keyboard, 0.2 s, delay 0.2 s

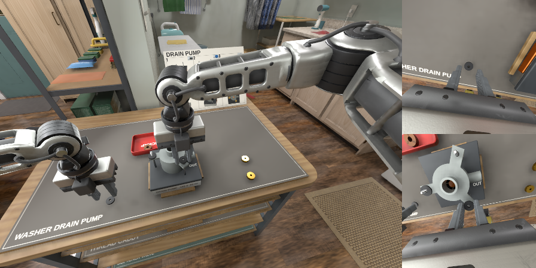R -50 334 273, 0 100 0, 97 0 25, 23. L -269 414 211, 0 100 0, 97 0 25, 34. Base. Camera 467, 0 67 74, 100 0 0

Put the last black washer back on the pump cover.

R> f6 x5 L> f13
